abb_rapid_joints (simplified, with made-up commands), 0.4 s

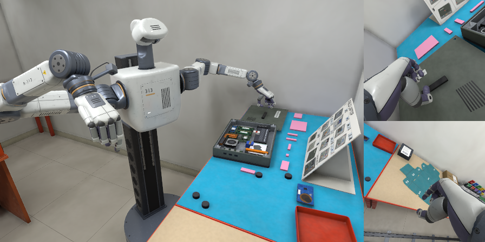R joints 148 77 -117 117 97 -79 29, 460 -340 337, 0 0 -100, 98 18 0, 15, tips 15 25 125, 15 68 125, 6 43 74, -10 41 66, -22 39 60. L joints 91 131 -102 92 105 -44 -26, 199 730 72, 1 0 -100, -94 -35 -1, 14, tips 18 -26 107, 17 -68 108, 6 -43 74, -10 -41 66, -21 -39 59. Torso joints 634. Base. Camera 991 -495 628, -74 53 -41, 60 80 -5
T_ROB_R: MoveAbsJ [148.2,77.5,-116.9,116.7,96.5,-79.1,29.0], v10, fine, tool0;
T_ROB_R: g_MoveTo 15.3;
T_ROB_R: Set_thumb [14.6,25.3,124.7];
T_ROB_R: Set_index [15.4,68.0,125.3];
T_ROB_R: Set_middle [6.3,43.1,74.3];
T_ROB_R: Set_ring [-9.8,40.5,66.4];
T_ROB_R: Set_little [-21.6,39.0,60.0];
T_ROB_L: MoveAbsJ [90.5,130.8,-101.6,91.9,105.3,-44.0,-26.1], v10, fine, tool0;
T_ROB_L: g_MoveTo 14.5;
T_ROB_L: Set_thumb [17.5,-26.3,106.6];
T_ROB_L: Set_index [17.1,-68.1,108.0];
T_ROB_L: Set_middle [6.1,-43.5,74.4];
T_ROB_L: Set_ring [-9.9,-40.5,66.0];
T_ROB_L: Set_little [-21.1,-39.5,59.3];
Set_torso [634.0];
Set_base [0.0,0.0,0.0];

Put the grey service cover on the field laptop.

T_ROB_R: g_MoveTo 15.2;
T_ROB_R: Set_thumb [14.7,25.8,124.8];
T_ROB_R: Set_index [15.0,67.7,125.5];
T_ROB_R: Set_middle [6.3,43.2,74.5];
T_ROB_R: Set_ring [-9.8,40.6,66.5];
T_ROB_R: Set_little [-21.4,39.0,59.5];
T_ROB_L: MoveAbsJ [91.1,130.3,-103.8,89.1,105.0,-42.0,-25.0], v60, fine, tool0;
T_ROB_L: g_MoveTo 14.4;
T_ROB_L: Set_thumb [17.5,-26.1,106.7];
T_ROB_L: Set_index [17.1,-68.1,107.9];
T_ROB_L: Set_middle [6.0,-43.5,74.6];
T_ROB_L: Set_ring [-10.0,-40.5,65.5];
T_ROB_L: Set_little [-20.8,-39.5,59.4];
